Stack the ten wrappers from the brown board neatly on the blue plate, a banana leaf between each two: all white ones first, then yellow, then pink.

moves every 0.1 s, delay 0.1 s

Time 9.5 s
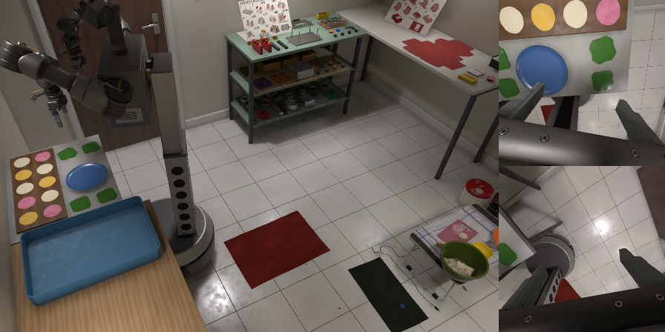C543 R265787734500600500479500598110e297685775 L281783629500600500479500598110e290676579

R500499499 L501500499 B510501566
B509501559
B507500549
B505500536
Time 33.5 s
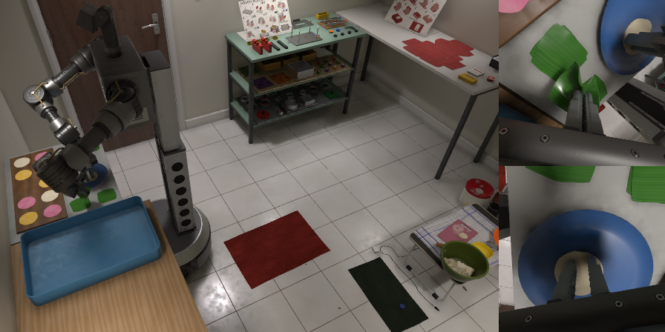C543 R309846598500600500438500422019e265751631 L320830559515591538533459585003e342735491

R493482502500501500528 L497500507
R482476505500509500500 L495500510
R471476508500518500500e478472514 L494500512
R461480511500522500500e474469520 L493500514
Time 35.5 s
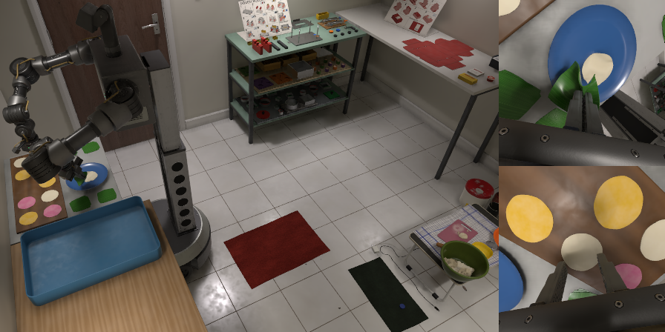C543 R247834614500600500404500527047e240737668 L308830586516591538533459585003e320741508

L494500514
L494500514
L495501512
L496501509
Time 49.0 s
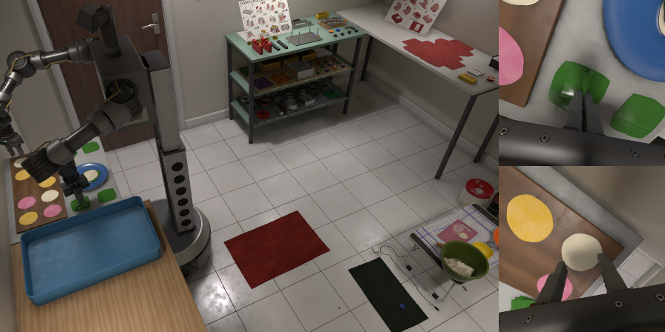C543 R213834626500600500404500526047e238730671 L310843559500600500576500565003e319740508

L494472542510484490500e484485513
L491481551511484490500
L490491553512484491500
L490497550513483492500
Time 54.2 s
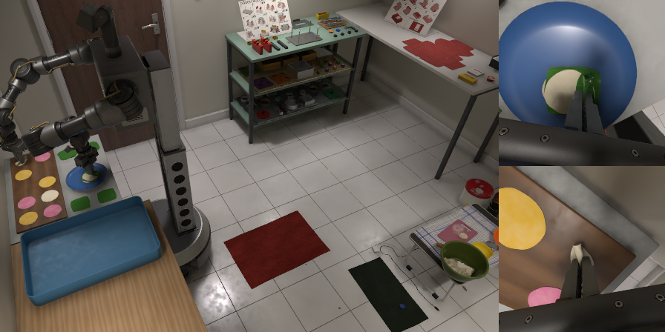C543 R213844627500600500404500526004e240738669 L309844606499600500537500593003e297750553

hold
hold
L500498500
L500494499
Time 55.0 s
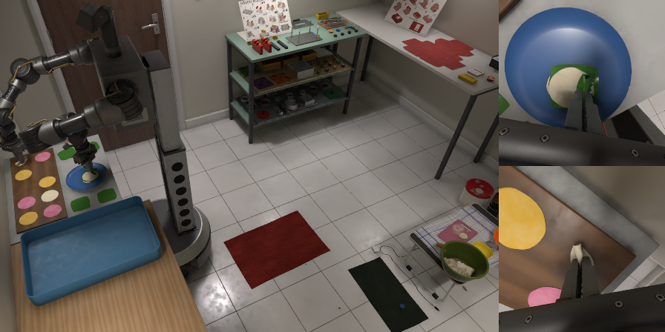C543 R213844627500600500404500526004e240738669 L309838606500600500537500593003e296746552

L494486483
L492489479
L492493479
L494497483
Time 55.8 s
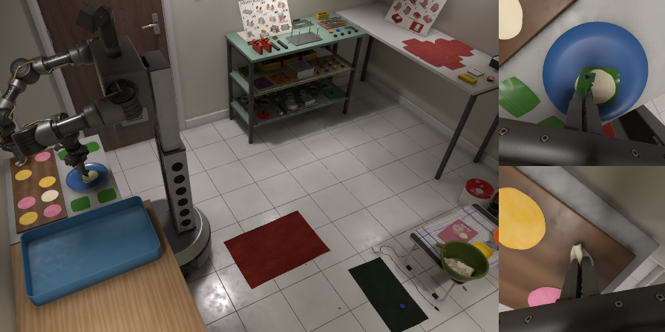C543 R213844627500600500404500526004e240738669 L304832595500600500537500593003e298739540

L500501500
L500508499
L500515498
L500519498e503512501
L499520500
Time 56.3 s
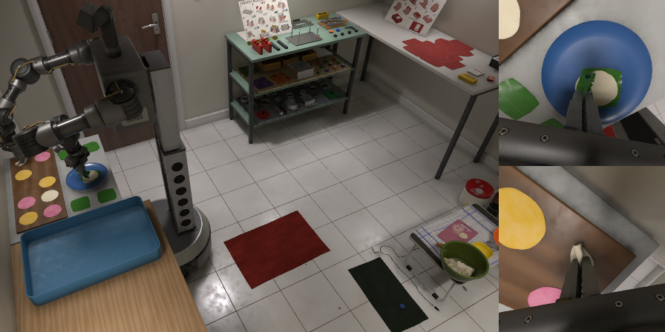C543 R213844627500600500404500526004e240738669 L304836595500600500537500593003e299742540

L500516502
L501512504
L502507506
L504504508
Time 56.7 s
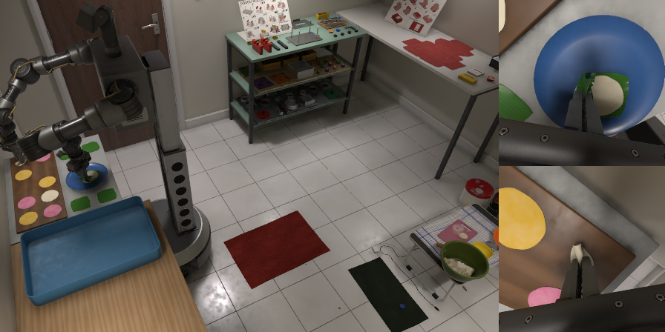C543 R213844627500600500404500526004e240738669 L304842595500600500537500593003e299746541

L505502511
L504501511
L502500507
hold
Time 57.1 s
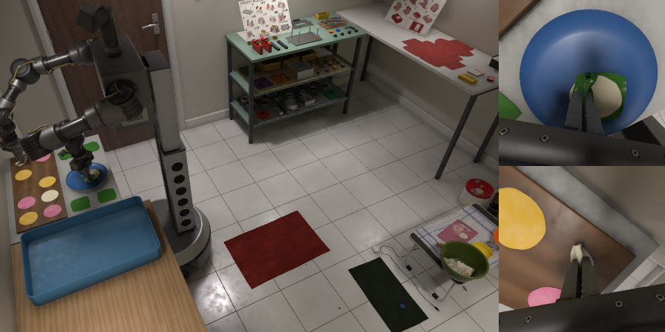C543 R213844627500600500404500526004e240738669 L306843600500600500537500593003e298748545

hold
hold
L499501499
L498502498
L496501496
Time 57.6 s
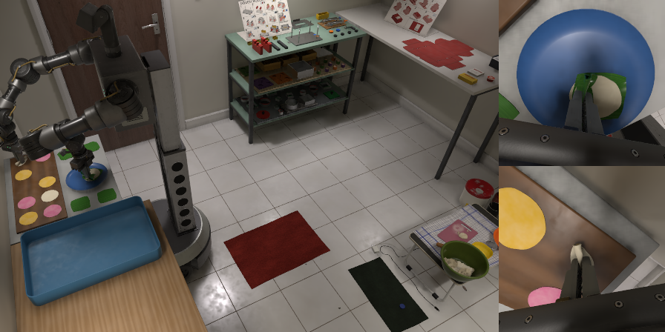C543 R213844627500600500404500526004e240738669 L306843600500600500537500593003e298748545

L493500494
L491500493
L492501493
L494500494
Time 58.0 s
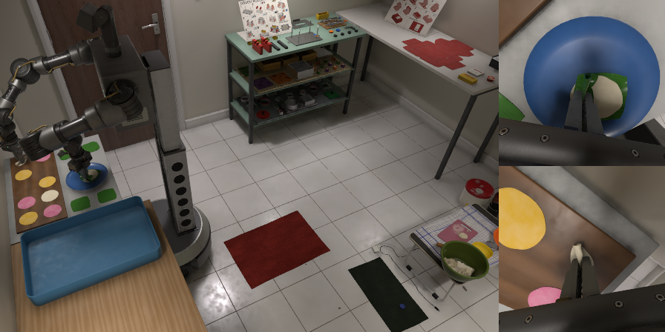C543 R213844627500600500404500526004e240738669 L304843598500600500537500593003e299748543

L496499496
L497496498
L499494499
L501492501
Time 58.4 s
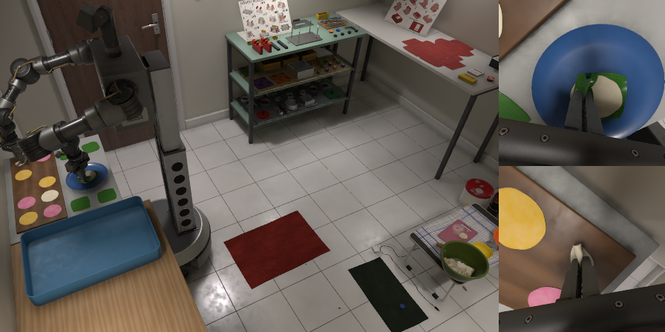C543 R213844627500600500404500526004e240738669 L302843596500600500537500593003e299747541

L502492502
hold
hold
hold
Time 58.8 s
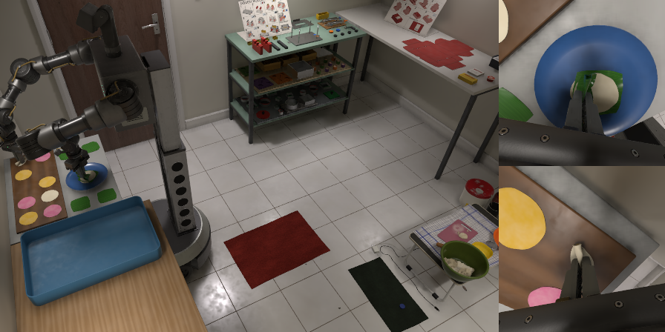C543 R213844627500600500404500526004e240738669 L302840596500600500537500593003e299745542

L502499504
L504499509
L504501511
L504504509
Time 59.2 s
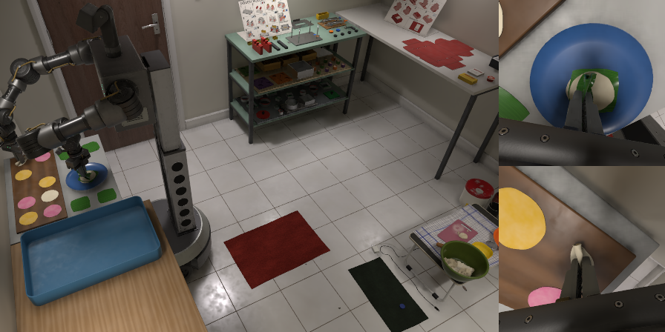C543 R213844627500600500404500526004e240738669 L303840599500600500537500593003e298745543

L502506505
L501506502500500500540
L500504500500500500540
L500502500500500500540
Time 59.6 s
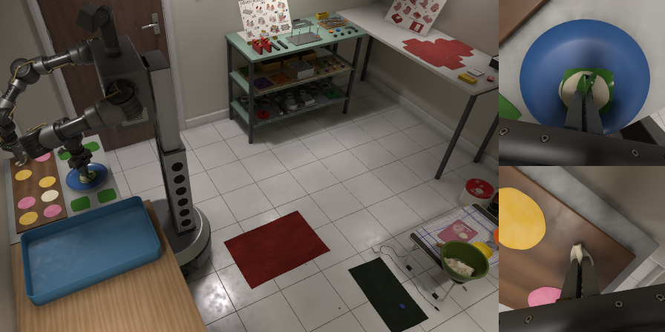C543 R213844626500600500404500526004e240738669 L304842600500600500537500593004e298747546

L500501500500500500540
L500500500500500500528
hold
hold
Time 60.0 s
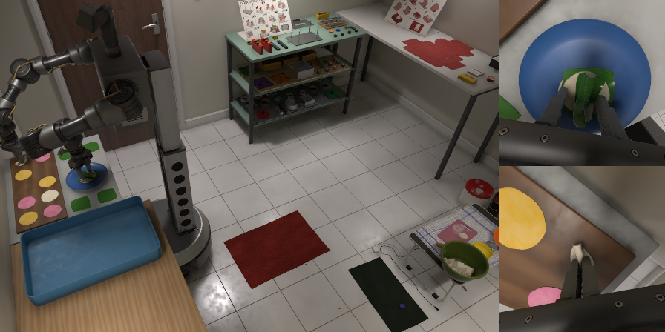C543 R213844627500600500404500526004e240738669 L304842600500600500537500593052e298748546

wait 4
L495500503500500500492
L490500505500500500478e497497507
L488501507e496496508
L489501506500500500472
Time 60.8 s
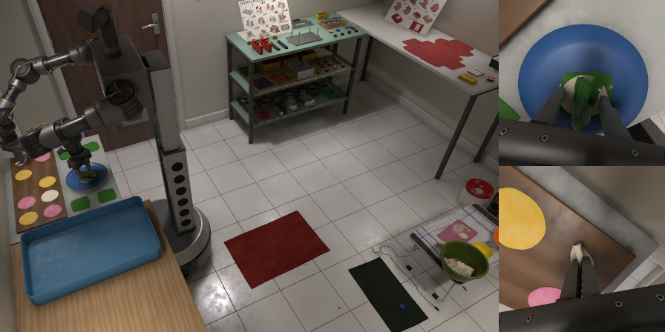C543 R213844626500600500404500526004e240738669 L302842602500600500537500593045e297747547

L494502504
L498502501
hold
hold
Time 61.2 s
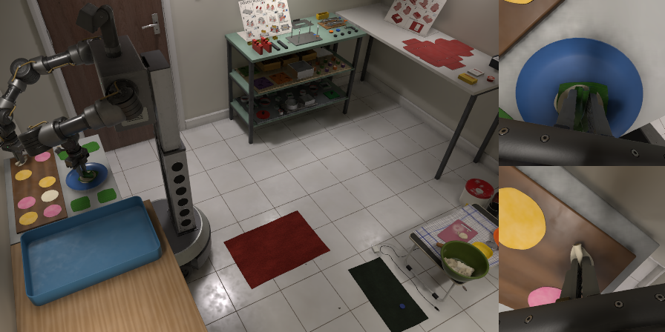C543 R213844627500600500404500526004e240738669 L299843603500600500537500593017e297747549

hold
L500502501500500500497
L500505501
L500506501
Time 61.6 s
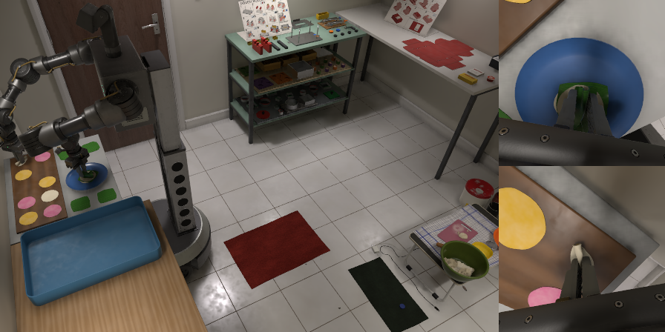C543 R213844627500600500404500526004e240738669 L299844603500600500537500593015e297747549

L500505500
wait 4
L500500500
hold
hold
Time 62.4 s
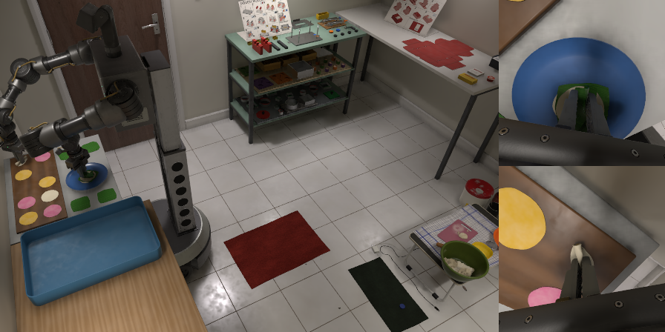C543 R213844627500600500404500526004e240738669 L299845603500600500537500593015e297748549

hold
L500501500500500500510
hold
L500502500
hold
L500502500500500500511
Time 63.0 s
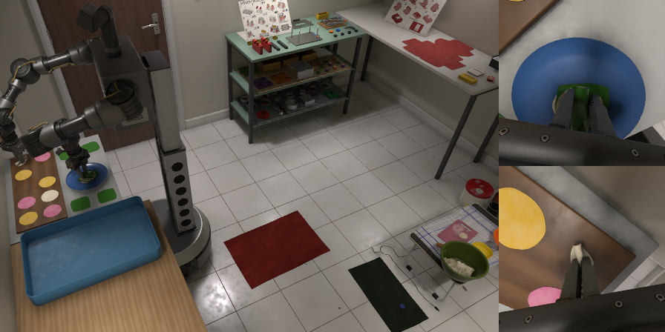C543 R213844627500600500404500526004e240738669 L299845603500600500537500593024e297748549

hold
hold
hold
L500502500500500500511
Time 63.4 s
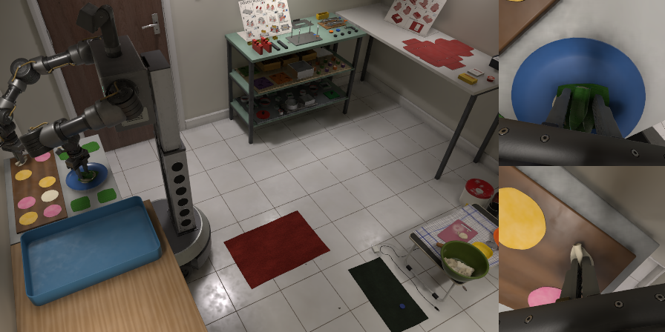C543 R213844627500600500404500526004e240738669 L299845604500600500537500593035e297749549

hold
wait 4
L500502499500500500509
L500502498500500500517
L499502497
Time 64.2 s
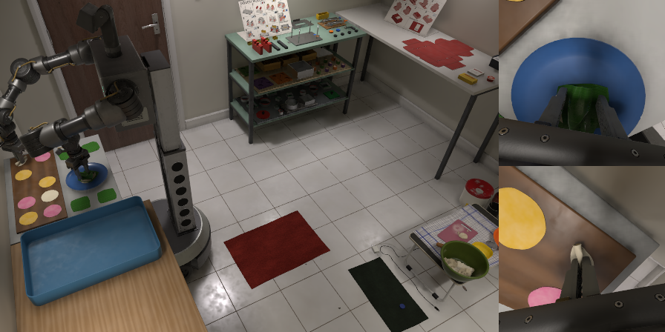C543 R213844627500600500404500526004e240738669 L299845604500600500537500593045e297749549

L499502497
hold
hold
hold
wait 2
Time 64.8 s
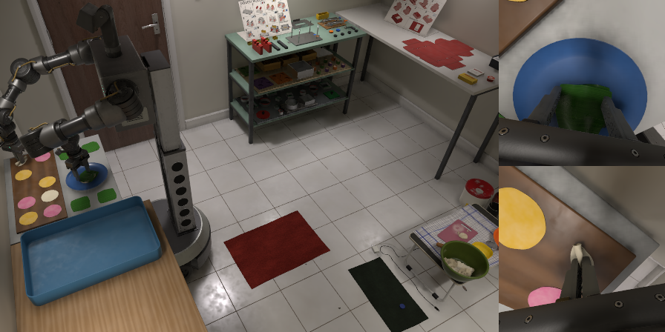C543 R213844627500600500404500526004e240738669 L299845603500600500537500593062e297748549

R502492500 L499493497
R507482499 L496484494500501500490
R517474495 L491478489500507500490
R529473492 L486476482500513500485
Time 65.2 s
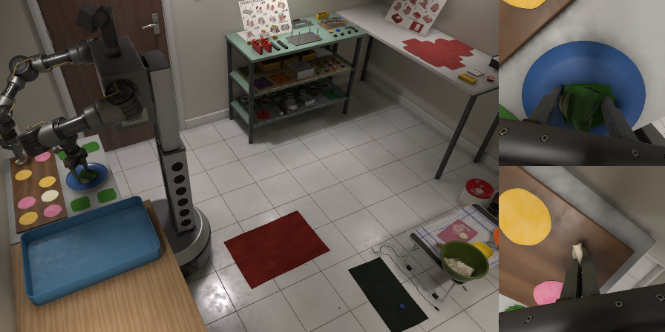C543 R215839626500600500404500527004e239735670 L298841601500600500538500592062e297746547

R538476490 L480480474500516501500
R544483488 L476486469500517500500
R547488487e501492494 L474492467500517500500e505481479
R547492487e502494490 L473496466500517500500e506483481
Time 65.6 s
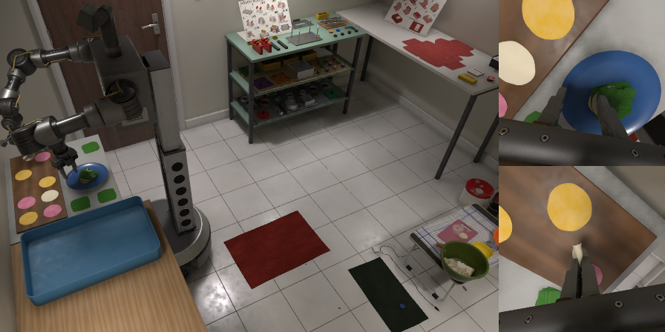C543 R232830622499600500404499527004e238729673 L289833590500600500559500581047e298737539

R547494488e503498487 L473499467500516500500
R548496488e504502485 L473501467500516500500
R548498488e506504480 L475503468500517500500
R547499487 L477503472500517501500
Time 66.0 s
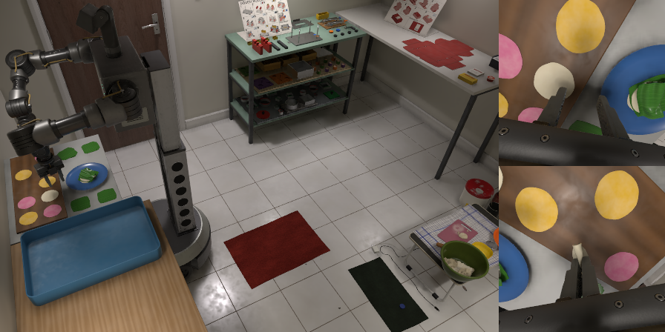C543 R252828616499600500404499526004e239727668 L277833576501600500577499564047e300731531

R549500487 L482503478500517501500
R549501488 L488503485500515500500
R548501488 L494501492500510500500
R548502488 L498500497
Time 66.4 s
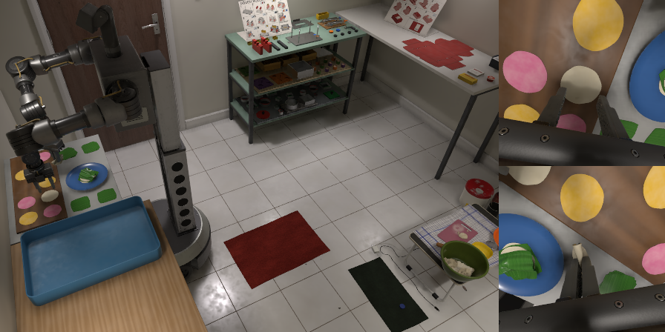C543 R272828611500600500404500527004e243730657 L270834568501600500589499545047e301729529

R548503488e519508466
R548503487e521509466
R545503488e522507467
R541504490
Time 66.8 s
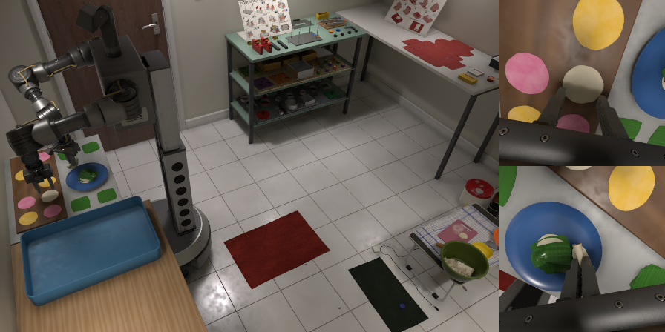C543 R292829605500600500404500527004e250734643 L270834567500600500590500544047e301729529

R531503492
R522502494
R511501497
hold
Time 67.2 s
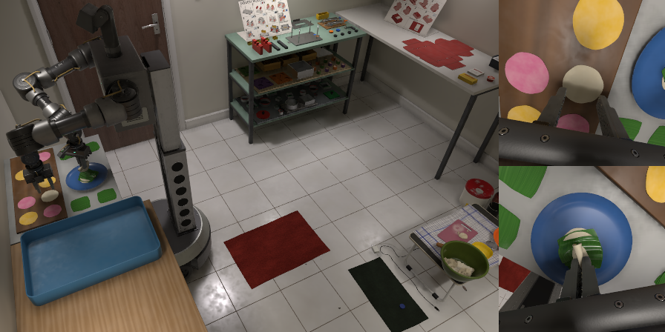C543 R305830602500600500404500526004e259737632 L270834567500600500590500544047e301729529

hold
hold
R500510500
R500520500
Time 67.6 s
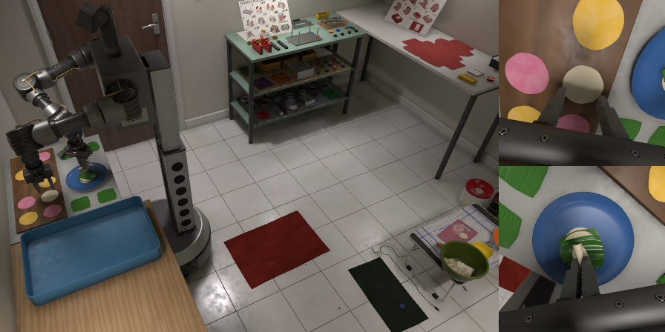C543 R305831602500600500404500526004e259737632 L270834567500600500590500544047e301729529

R500524501
R500522501
R500518500
R501514500500500500507
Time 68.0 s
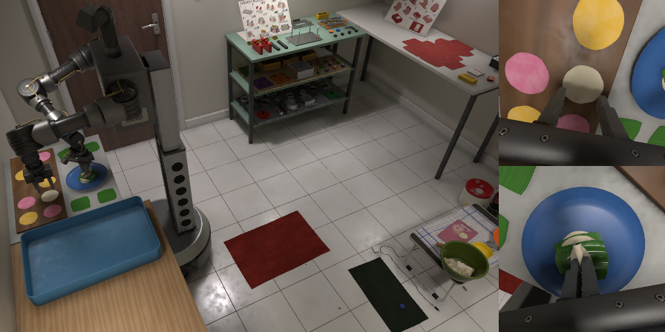C543 R305840602500600500404500526004e260745633 L270834567500600500590500544047e301729529

R500510500
R500508500
hold
hold
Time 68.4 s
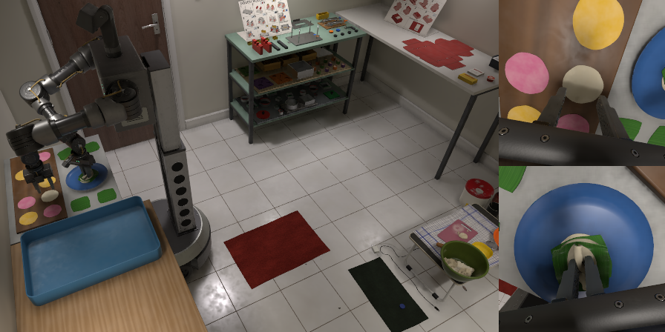C543 R305845602500600500404500527011e261748634 L270834567500600500590500544047e301729529

hold
R500501500
hold
hold
R500502500500500500536
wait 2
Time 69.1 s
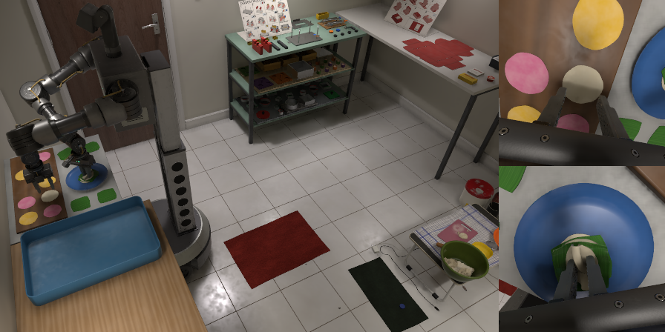C543 R305845602500600500404500526030e261748634 L270834567500600500590500544047e301729529

hold
hold
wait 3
R498492503
R493482508500498500490
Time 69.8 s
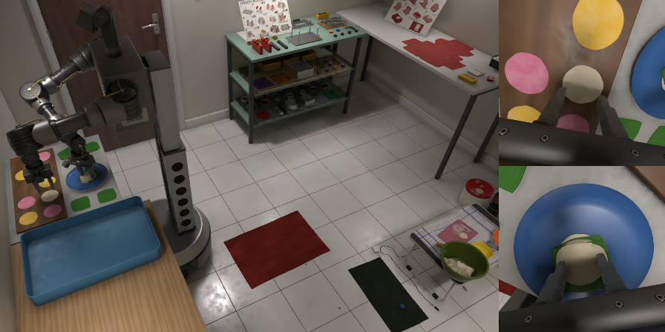C543 R305845602500600500404500526046e261748634 L270834567500600500590500544047e301729529

R483478517500489500490e481477514
R473479528500479500481e473473525
R466485535500473500500e470476535
R463491538500472500500
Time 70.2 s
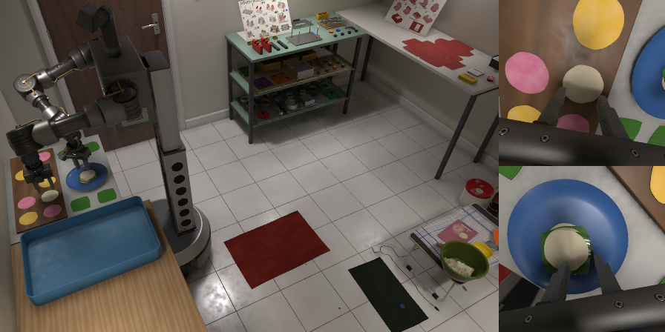C543 R298836609500600500401500511037e254740640 L270834567500600500590500544047e301729529

R462496538500473500500
R462499539501473500500
R462501539501472500500
R462503539500472500500e483490551
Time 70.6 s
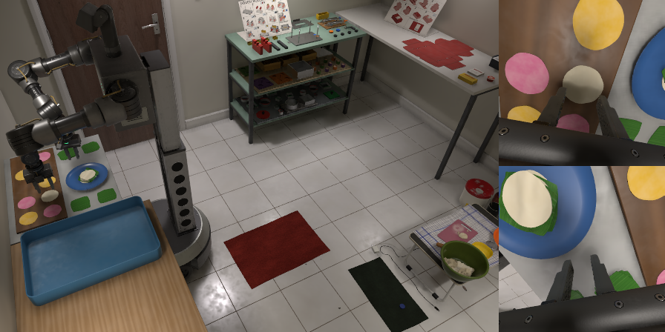C543 R282834625500600500404500471028e242734659 L270834567500600500590500544047e301729529

R465505536500473500500
R468505533500473500500
R475504525500473500500e495502539
R482503517500474500500e498506530
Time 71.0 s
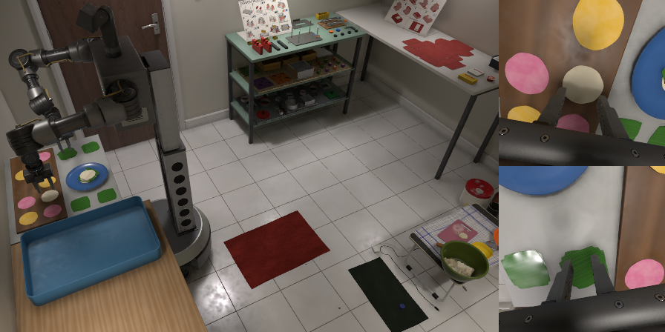C543 R267836641500600500424500435028e237731680 L270834568500600500590500544047e301729529

R491502509500483500500
hold
hold
hold
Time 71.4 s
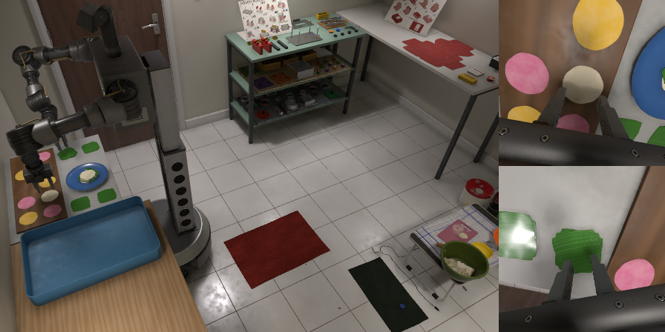C543 R262837646500600500442500418028e236732689 L270834568500600500590500544047e301729529

hold
R500510500
R499519500
R500522500
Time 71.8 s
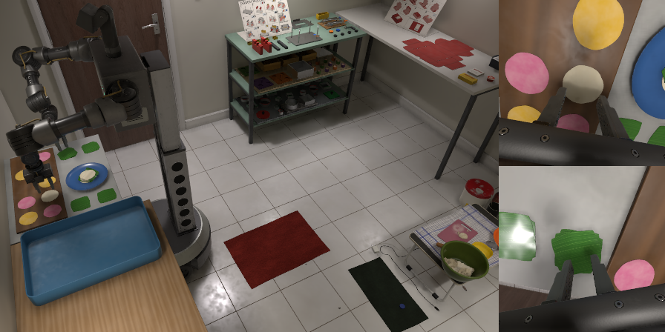C543 R262838645500600500442500419028e236733689 L270834567500600500590500544047e301729529

R500518499
R500513500
R500508500
hold
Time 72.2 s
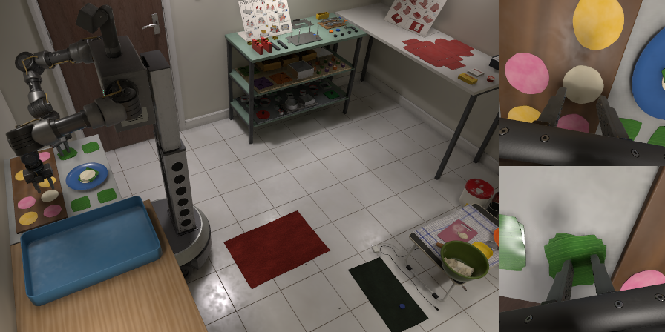C543 R262846645500600500442500419028e237739688 L270834567500600500590500544047e301729529

hold
R500502500
hold
R500501500500500500490
R500501500500500500490
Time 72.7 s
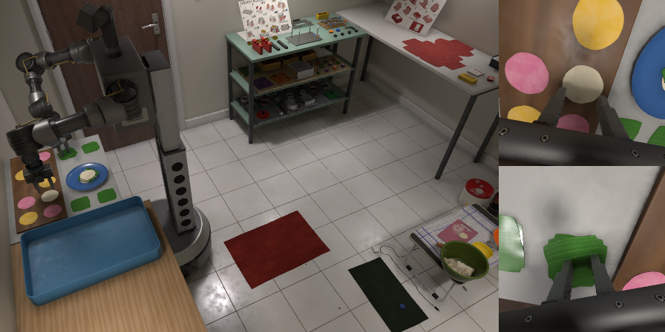C543 R262847645500600500442500419028e237740688 L270834567500600500590500544047e301729529

R499502500500500500490
R499502501500500500491
R500501501500500500491
R500501501500500500495
